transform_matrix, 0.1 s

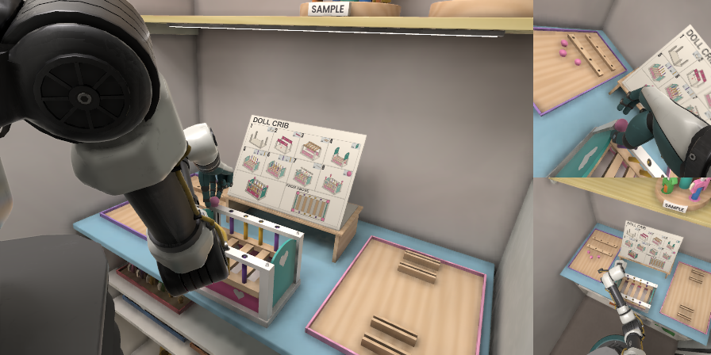R 525 -375 177, 0 0 -100, 84 -54 0, 40, tips 15 19 124, 24 74 125, 6 75 125, -10 40 66, -22 39 60. Base. Camera -291 -217 601, 85 -33 -40, -35 -94 3
matrix: 0.539 0.842 0.002 0.525 0.842 -0.539 0.004 -0.375 0.004 0.000 -1.000 0.177; gripper: 0.040; thumb: 0.015 0.019 0.124; index: 0.024 0.074 0.125; middle: 0.006 0.075 0.125; ring: -0.010 0.040 0.066; little: -0.022 0.039 0.060
base: 0.000 0.000 0.000

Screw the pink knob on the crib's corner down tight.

matrix: 0.494 0.870 0.001 0.521 0.869 -0.494 0.005 -0.378 0.005 -0.001 -1.000 0.178; gripper: 0.032; thumb: 0.015 0.023 0.124; index: 0.024 0.070 0.125; middle: 0.006 0.070 0.125; little: -0.021 0.039 0.059
